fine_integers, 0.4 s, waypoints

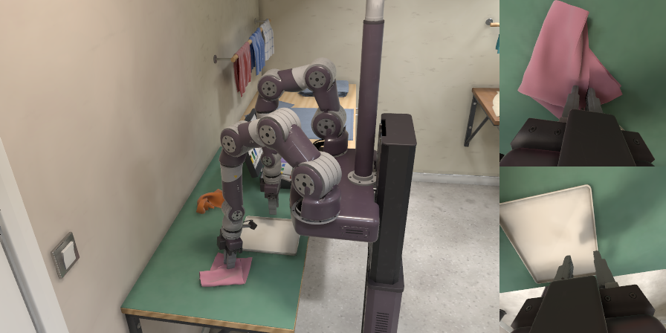R 265 -207 87, -1 -1 -100, 4 -100 1, 41. L 375 55 17, 13 4 -99, 61 -79 5, 17. Base. Camera -45 1204 1040, 24 -85 -47, -97 -24 -6
26482,-20727,8748,31326,560,-176,4068,37480,5533,1702,29554,10186,2112,1736,0,0,0

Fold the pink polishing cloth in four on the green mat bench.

26462,-20719,8758,31317,560,-180,4068,37135,5996,1693,29515,10178,2090,407,2,-4,0
